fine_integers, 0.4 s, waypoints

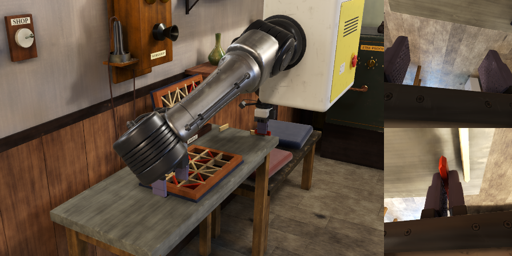R 305 -445 38, 0 0 -100, 13 -99 0, 7. L 260 301 139, -1 -1 -100, 1 -100 1, 94. Camera -315 1119 668, 49 -80 -35, -85 -53 -1
30540,-44497,3756,31341,2015,36,651,26006,30054,13906,31324,103,-80,9390

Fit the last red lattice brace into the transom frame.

32994,-38846,6744,31147,4008,37,0,26014,29978,13889,31319,103,-78,9390
